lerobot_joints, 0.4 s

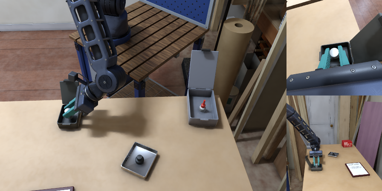R joints -25 36 30 113 106 -72 144, 691 288 46, 55 -52 -65, -68 -73 0, 23. Camera 926 868 718, -51 -47 -72, -68 74 0
{"j1.pos": -24.7, "j2.pos": 36.3, "j3.pos": 29.9, "j4.pos": 113.3, "j5.pos": 105.6, "j6.pos": -71.8, "j7.pos": 144.5, "grip.pos": 21}

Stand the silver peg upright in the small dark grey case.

{"j1.pos": -25.0, "j2.pos": 36.8, "j3.pos": 29.6, "j4.pos": 113.5, "j5.pos": 105.2, "j6.pos": -71.6, "j7.pos": 145.1, "grip.pos": 12}
